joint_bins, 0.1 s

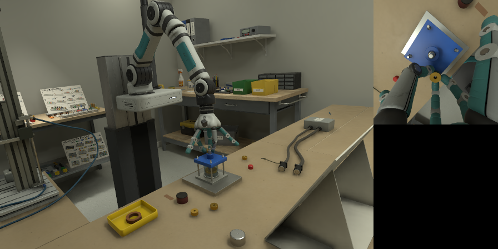R joints 5 37 111 -16 25 -150, 578 -78 115, 11 -13 -98, -92 35 -15, 22, tips 0 -19 147, 113 -36 129, 10 16 148, -12 16 147, -112 -36 130. Torso joints 741. Camera 1165 -801 465, -68 70 -25, 73 68 -8

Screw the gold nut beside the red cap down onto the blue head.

128 128 128 128 128 128 10 128 131 127 125 129 130 127 126 127 130 126 126 130 129 129 128
